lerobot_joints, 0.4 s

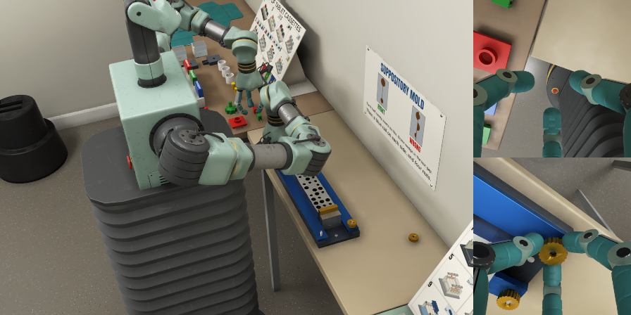R joints 64 -10 -87 85 -156 117 139, 373 157 49, 0 0 -100, -10 100 0, 20, tips 0 -17 146, 16 9 146, -16 9 146. L joints 99 76 -117 124 -125 88 -16, 356 388 114, 1 0 -100, 78 -63 0, 37, tips 0 27 147, 22 -14 146, -23 -13 146. Torso joints 455. Base. Camera -49 -1193 1164, 16 78 -61, 96 -28 -10
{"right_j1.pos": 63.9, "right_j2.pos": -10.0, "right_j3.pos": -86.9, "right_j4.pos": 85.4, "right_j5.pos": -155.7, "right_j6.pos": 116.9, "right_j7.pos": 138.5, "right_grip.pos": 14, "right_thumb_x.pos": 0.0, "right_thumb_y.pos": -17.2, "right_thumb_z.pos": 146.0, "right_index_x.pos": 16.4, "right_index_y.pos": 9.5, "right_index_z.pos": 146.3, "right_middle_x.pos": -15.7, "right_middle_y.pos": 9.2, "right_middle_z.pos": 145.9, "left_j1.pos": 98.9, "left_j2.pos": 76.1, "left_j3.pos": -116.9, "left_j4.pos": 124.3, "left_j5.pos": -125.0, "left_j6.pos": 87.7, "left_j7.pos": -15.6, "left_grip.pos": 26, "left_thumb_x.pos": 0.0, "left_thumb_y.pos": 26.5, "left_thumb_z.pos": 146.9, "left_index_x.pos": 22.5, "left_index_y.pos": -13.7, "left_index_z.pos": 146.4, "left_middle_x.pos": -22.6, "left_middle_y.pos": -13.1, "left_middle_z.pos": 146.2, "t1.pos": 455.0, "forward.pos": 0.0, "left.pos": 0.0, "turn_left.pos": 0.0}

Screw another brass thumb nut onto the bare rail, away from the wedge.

{"right_j1.pos": 61.4, "right_j2.pos": -10.3, "right_j3.pos": -83.6, "right_j4.pos": 85.5, "right_j5.pos": -161.9, "right_j6.pos": 122.0, "right_j7.pos": 161.5, "right_grip.pos": 16, "right_thumb_x.pos": 0.0, "right_thumb_y.pos": -18.4, "right_thumb_z.pos": 146.0, "right_index_x.pos": 17.0, "right_index_y.pos": 10.4, "right_index_z.pos": 146.3, "right_middle_x.pos": -17.2, "right_middle_y.pos": 9.8, "right_middle_z.pos": 146.0, "left_j1.pos": 99.0, "left_j2.pos": 76.1, "left_j3.pos": -116.8, "left_j4.pos": 124.3, "left_j5.pos": -125.0, "left_j6.pos": 87.8, "left_j7.pos": -15.6, "left_grip.pos": 26, "left_thumb_x.pos": 0.0, "left_thumb_y.pos": 26.1, "left_thumb_z.pos": 146.4, "left_index_x.pos": 22.8, "left_index_y.pos": -13.8, "left_index_z.pos": 146.5, "left_middle_x.pos": -22.9, "left_middle_y.pos": -13.2, "left_middle_z.pos": 145.6, "t1.pos": 455.0, "forward.pos": 0.1, "left.pos": 0.2, "turn_left.pos": 0.0}
